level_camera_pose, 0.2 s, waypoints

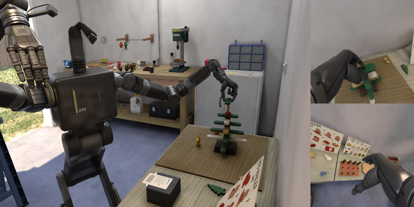R -309 136 616, 0 100 0, 60 0 -80, 96, tips 15 -12 123, 21 106 124, 4 106 125, -13 107 122, -28 104 102. L 382 429 1249, -19 87 -46, -92 0 38, 13, tips 16 -26 124, 15 -65 125, 7 -45 63, -10 -43 56, -22 -42 51. Base. Camera 739, -1 33 94, 100 4 0
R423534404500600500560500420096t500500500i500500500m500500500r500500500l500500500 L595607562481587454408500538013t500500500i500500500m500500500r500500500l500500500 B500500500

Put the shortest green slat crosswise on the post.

L596608562480587454408500539000t501487497i502513497
